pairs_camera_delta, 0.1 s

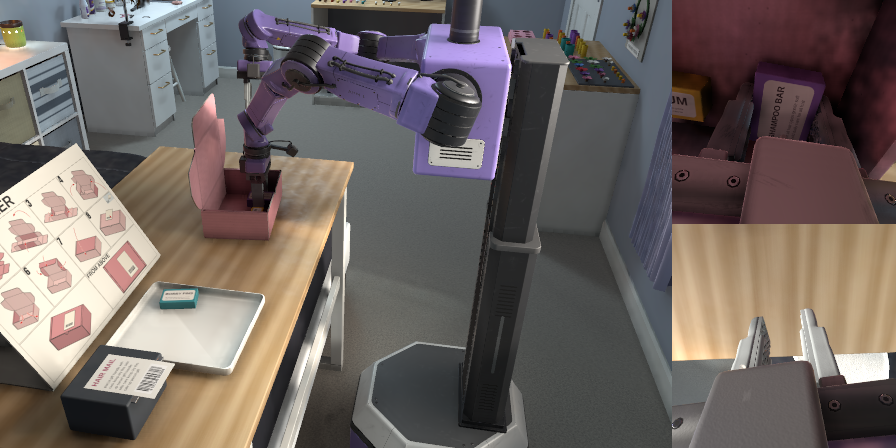R -224 -327 1668, -4 97 25, -100 -5 3, 30. L -198 -68 1575, 0 87 50, 6 -50 86, 50. Base. Camera 750, 1 -87 -50

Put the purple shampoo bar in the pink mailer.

R: position x=+0 y=+0 z=+0 rotation rx=+0.0 ry=+0.2 rz=+0.0 | L: position x=+0 y=+3 z=+1 rotation rx=+0.0 ry=+0.0 rz=+0.1 grip=-4 | base forward=+0 left=+0 turn_left=+0.0
